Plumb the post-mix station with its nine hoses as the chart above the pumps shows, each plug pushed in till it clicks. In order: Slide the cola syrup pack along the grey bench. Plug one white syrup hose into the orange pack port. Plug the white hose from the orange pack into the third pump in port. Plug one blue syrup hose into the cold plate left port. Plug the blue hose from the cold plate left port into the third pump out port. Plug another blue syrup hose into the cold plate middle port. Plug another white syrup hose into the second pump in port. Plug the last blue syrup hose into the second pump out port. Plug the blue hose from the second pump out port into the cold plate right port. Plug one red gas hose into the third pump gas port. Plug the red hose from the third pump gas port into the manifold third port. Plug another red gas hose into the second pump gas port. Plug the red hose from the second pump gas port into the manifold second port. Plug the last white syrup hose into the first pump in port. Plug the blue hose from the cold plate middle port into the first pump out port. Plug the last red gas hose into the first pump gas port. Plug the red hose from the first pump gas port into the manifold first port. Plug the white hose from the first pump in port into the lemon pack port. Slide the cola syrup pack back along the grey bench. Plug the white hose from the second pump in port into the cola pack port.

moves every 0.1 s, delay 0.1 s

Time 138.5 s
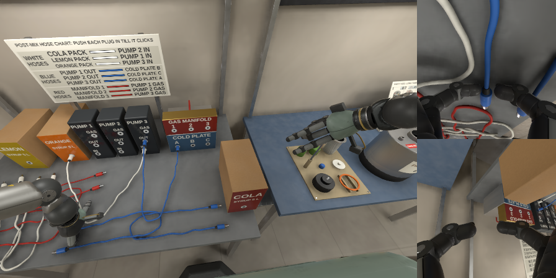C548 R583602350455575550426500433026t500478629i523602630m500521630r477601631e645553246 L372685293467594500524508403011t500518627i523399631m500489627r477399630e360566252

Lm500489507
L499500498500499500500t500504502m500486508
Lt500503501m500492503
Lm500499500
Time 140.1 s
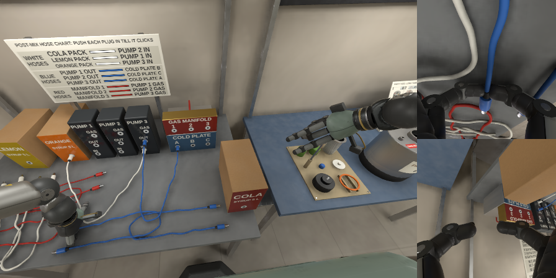C548 R583602350455575550426500433026t500478629i523602630m500521630r477601631e645553246 L370685293467594499527508404002t500511626i523401632m500492628r477403634e359566251

Lt500486492i500506505m500522485r500507505
L499498498t500483489i500506505m500526480
L499490498t500481487i500507505m500528477r500505503e500494501
L500479499i500508506
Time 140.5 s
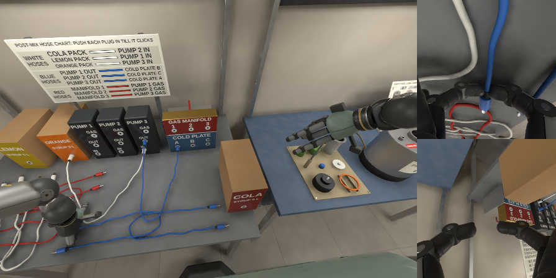C548 R583602350455575550426500433026t500478629i523602630m500521630r477601631e645553246 L370684293467594499527509404002t500511627i523404635m500491628r477411640e359566251

L503465502500502500500t500485490i500506504m500525482r500504502
L507457504500504500500t500488493i500506504m500521487r500505503
L517457510499507500500t500491495i500504502m500517491r500505503
L526465516499511500500t500489494m500519489r500504502
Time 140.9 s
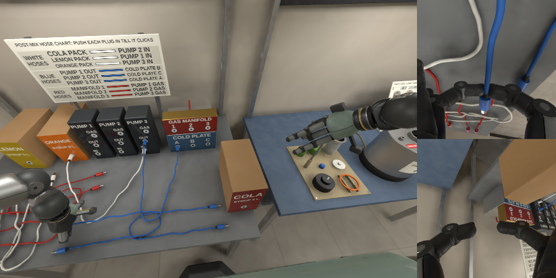C548 R583602350455575550426500433026t500478629i523602630m500521630r477601631e645553246 L372671294467594500524509403002t500511627i523412641m500491629r477416643e358561247

L535476523499516500500t500486492m500523485r500501500e509492530
L539487526498518500500t500484489i500503501m500525481r500499499e515490542
L540491526498518500500i500504502m500525482r500501500e519486546
L541490526499518500500t500488493i500506503m500521487r500504502e521485544
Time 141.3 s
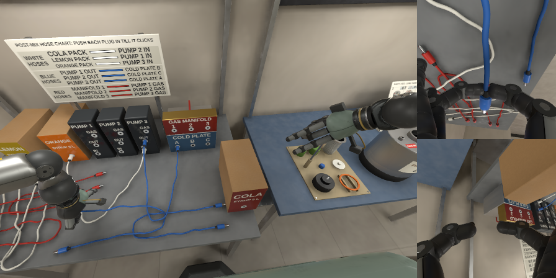C548 R583602350455575550426500433026t500478629i523602630m500521630r477601631e645553247 L385661303468595506503507400002t500511628i523415642m500491629r477419644e361557258

L541489524499518500500t500491495i500506503m500516491e520490540
L541490524499518500500i500504502r500503501e524490539
L541493524500518500500r500501500e527486537
L541495524500518499500e527488533
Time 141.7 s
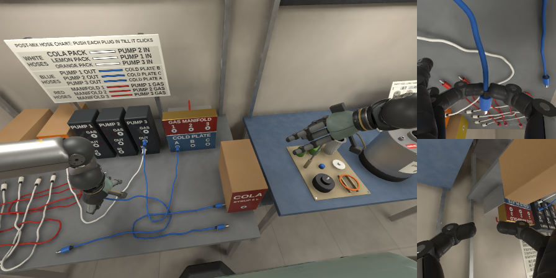C548 R583602350455575550426500433026t500478629i523602630m500521630r477601631e645553246 L403657314470595512475505403003t500511628i523422645m500491630r477423646e370552275

L541495524499519499500e526495529
L541495525499519500500
L542497526500518499500
L542500526500518499500
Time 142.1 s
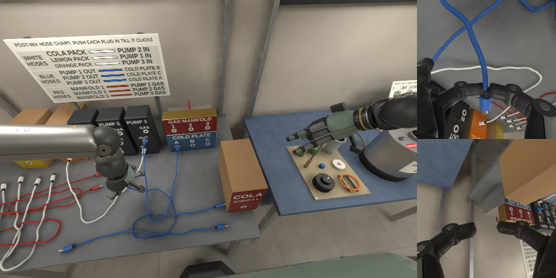C548 R583602350455574550426500433026t500478629i523602630m500521630r477601631e645553246 L421654326475595519450504414003t500511628i523422645m500491630r477423645e382548289

L541501526500518499500e529502523
L541503527499519500500e531502522
Re500500502 L542502528499519500500e532501520
L540500528500518499500t500490494m500518489e531501518
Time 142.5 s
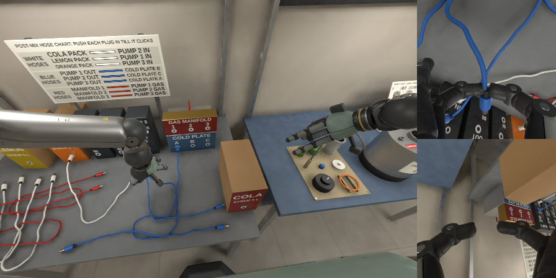C548 R583603350455574550426500433026t500478629i523602630m500521630r477601631e645553246 L440656338481595524428503431003t500511628i523422645m500491630r477423645e395550299

L540499529500518499500m500517489e527506514
L540499529500518499500m500516490
L540508527499518500500m500518489
L540516526499518500500m500517489
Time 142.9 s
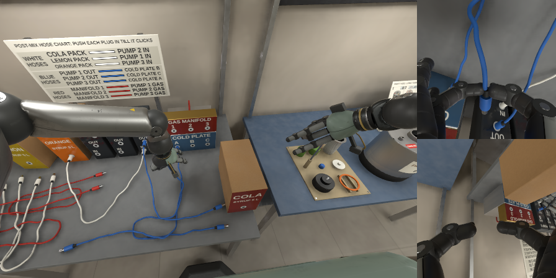C548 R583602350455574550426500433026t500478629i523602630m500521630r477601631e645553246 L458656351489596527412503453003t500511628i523422645m500491630r477423645e407551305

L538524524499517500500m500518489
L534529523499515501500t500487492m500521486
L529532523500513501500t500486490m500523483
L523530523500510500500t500484489m500526480
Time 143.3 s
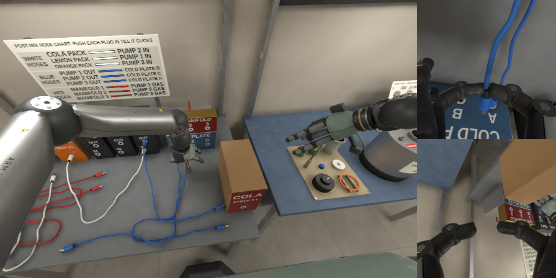C548 R583602350455575550426500433026t500478629i523602630m500521630r477601631e645553246 L474666362494596527403501476003t500511628i523422645m500491630r477423645e424558310

L513524521500507500500t500482487m500528477
L505515518t500480485m500530474
L500506510
L499501502t500483488i500501500m500527479r500501500
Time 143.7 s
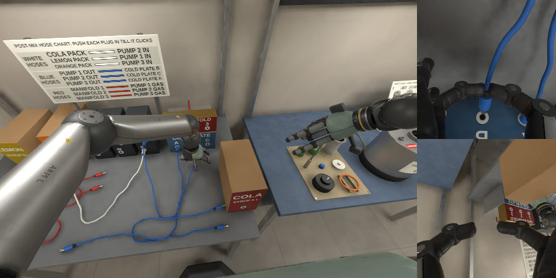C548 R582602350455575550426500433026t500478629i523602630m500521630r477601631e645553246 L481676372496596526401500487002t500510628i523422645m500491630r477423645e437567311

L499499499t500487491i500503501m500523484r500505502e503497500
Lt500490494i500503501m500518489
Lt500491495i500503501m500516491r500502501
Li500501500r500499499
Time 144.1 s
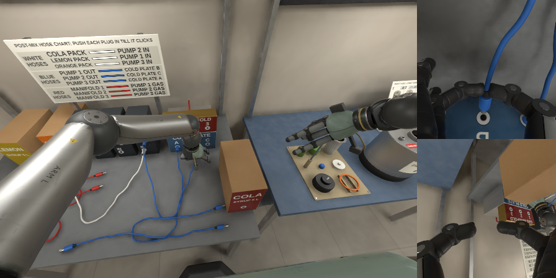C548 R582602350455574550426500433026t500478629i523602630m500521630r477601631e645553246 L482677373497596527401500487002t500511628i523424646m500491630r477426647e438566311

L498499500i500499499m500516490r500497499
L497499505499500500500
L497499510498500500500
L497498511498500500500
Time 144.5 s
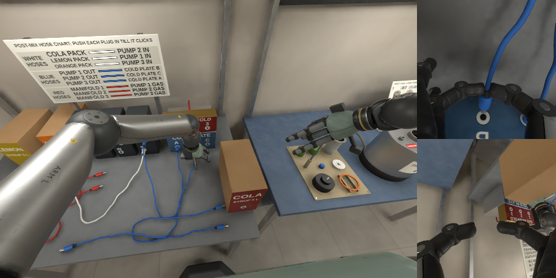C548 R582602350455574550426500433026t500478629i523602630m500521630r477601631e645553246 L481677374497596526401500487003t500511629i523425646m500491631r477424646e438567311

L498498510i500498500r500499499
L498498508
L499499506501500500500
L499499504502500500500
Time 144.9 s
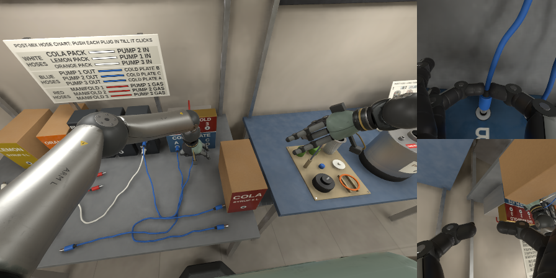C548 R582602350455574550426500433026t500478629i523602630m500521630r477601631e645553246 L480677379496597524401500487003t500511629i523422645m500491631r477423645e443568311

L498499504503501500500
L498499504503501500500
L498498505503500500500
L498498506t500488492m500519487
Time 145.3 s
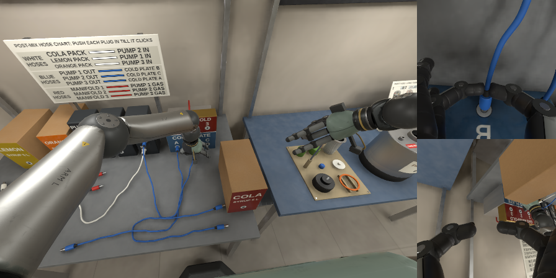C548 R582602350455574550426500433026t500478629i523602630m500521630r477601631e645553246 L480677381497596527401500488003t500511629i523422645m500491631r477423645e443568311

L497497508t500486491m500522484
L496497510t500484489m500525481
L496498510t500482487m500527478
L495496512t500481486m500529476
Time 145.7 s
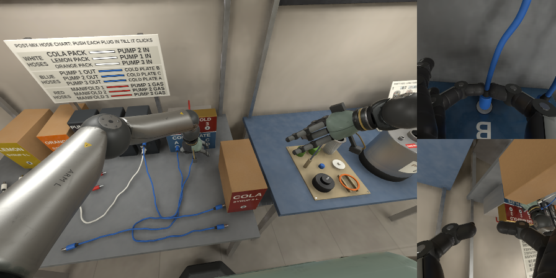C548 R582602350455574550426500433026t500478629i523602630m500521630r477601631e645553246 L480677383497596528401500488002t500511628i523422645m500491630r477423645e444569311

L495496514t500480486m500530475
hold
hold
L497496506
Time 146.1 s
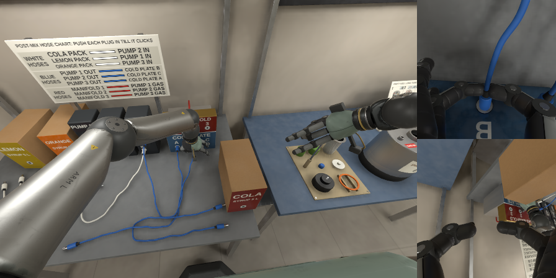C548 R582602350455574550426500433026t500478629i523602630m500521630r477601631e645553247 L479677386497596528401500488002t500510627i523422645m500491629r477423645e446571311

L498496502
L499497499
L499497498
hold
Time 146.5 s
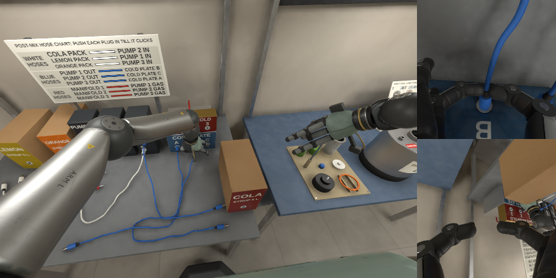C548 R582602350455575550426500433026t500478629i523602630m500521630r477601631e645553246 L480677384496596529401500488002t500510628i523422645m500491629r477423645e445570311

L499497501
hold
hold
hold
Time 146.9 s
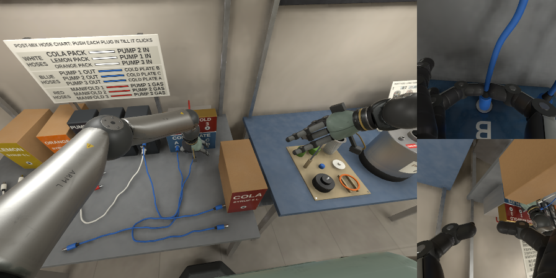C548 R582602350455574550426500433026t500478629i523602630m500521630r477601631e645553246 L479677384496596529401500488002t500510628i523422645m500491630r477423645e445570311

hold
L499498501t500483488i500498499m500527478r500497499
Lt500494495i500488494m500514490r500488494
Lt500507500i500482489m500496499r500485492
Lt500512502i500484490m500489501r500482489
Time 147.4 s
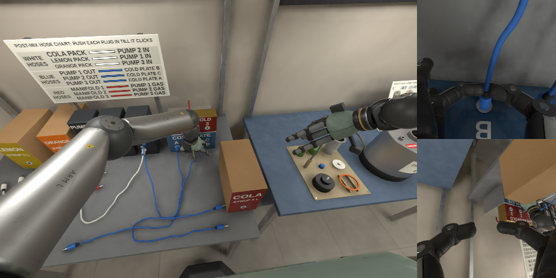C548 R582602350455574550426500433026t500478629i523602630m500521630r477601631e645553246 L480677384496596529401500488002t500511628i523419644m500491630r477419644e445570311

L498499500t500512501i500490492m500487501r500485489
L498498497t500511502i500490492m500488502r500489491
L499493492t500504501m500495501r500494495
L501486488t500501500m500499500
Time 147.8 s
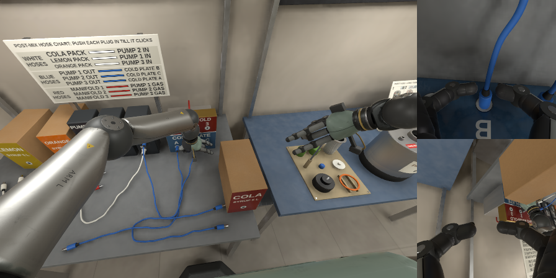C548 R582602350455575550426500433026t500478629i523602630m500521630r477601631e645553246 L479677384496596529401500488025t500522629i523403633m500479630r477400632e444569310

L501481484t500499500m500502500
L500480483
L500483485t500499500
L500488489e496489501
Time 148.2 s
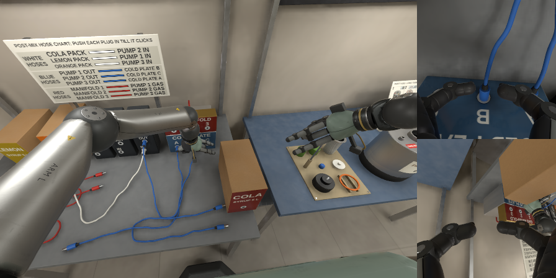C548 R582602350455574550426500433026t500478629i523602630m500521630r477601631e645553246 L480670379497595529401500488026t500523629i523397629m500479631r477397629e437563311

L501492494
hold
L499499498
hold
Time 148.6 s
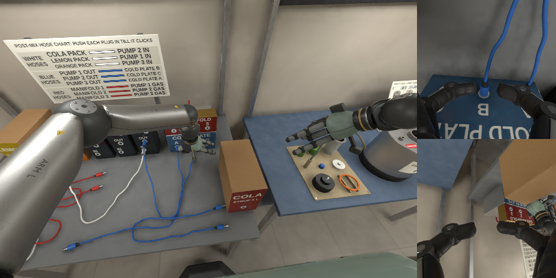C548 R582602350455574550426500433026t500478629i523602630m500521630r477601631e645553246 L481667376496596529401500488025t500522629i523397629m500479631r477397629e435560312

L498498497
L497490490
L494482482501500500500
L482480475502500500500
